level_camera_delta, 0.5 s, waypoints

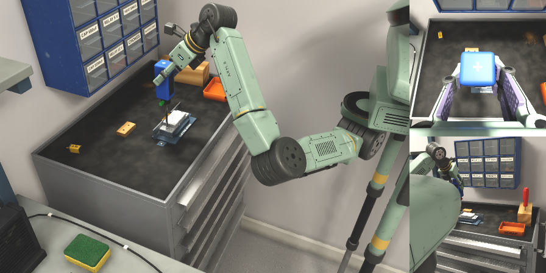R -115 516 941, -60 76 27, 42 1 91, 41. Base. Camera 734, 0 61 79, 100 0 0

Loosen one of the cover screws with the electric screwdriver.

R500485506500500497491 B500500500
